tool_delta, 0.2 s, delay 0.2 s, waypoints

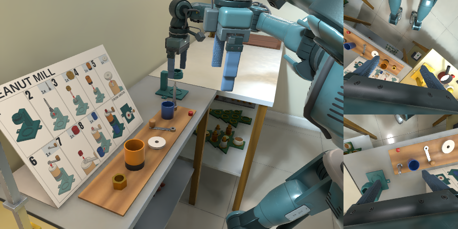R 37 345 890, 1 100 -4, -37 -4 -93, 110. L 107 182 472, 0 100 0, 0 0 -100, 110. Base. Camera 523, 3 52 86, 100 -5 0

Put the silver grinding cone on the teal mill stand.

R493501499504498501500 L500500500 B500500500
